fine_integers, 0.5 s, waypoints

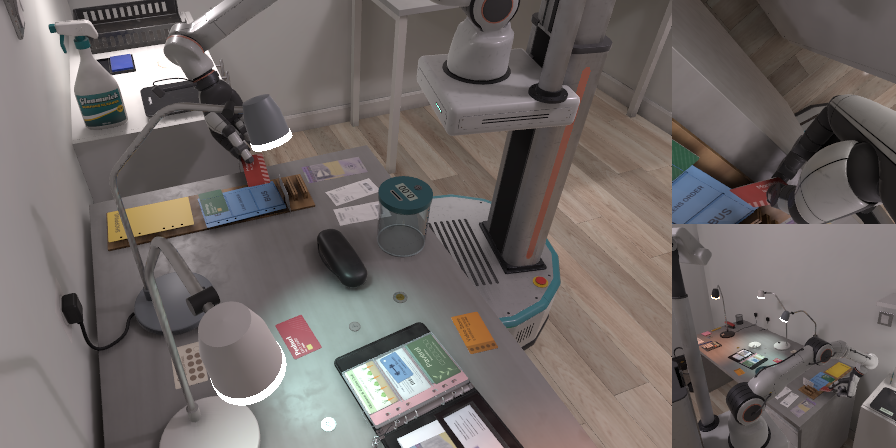R 660 118 46, -50 74 -45, 0 -52 -86, 0, tips 21 56 176, 23 74 178, 9 64 89, -15 61 79, -31 59 72. Base. Camera 618 1254 809, -11 -74 -66, -99 16 -1
66021,11783,4579,-20566,-3091,5515,0,2139,5642,17611,2347,7380,17820,882,6389,8940,-1461,6103,7921,-3120,5932,7232,0,0,0

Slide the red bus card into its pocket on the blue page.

66033,11705,4216,-20564,-3092,5494,0,2212,6383,17371,2454,6662,17584,879,6337,8949,-1498,6157,7873,-3053,5923,7242,-10,-5,0
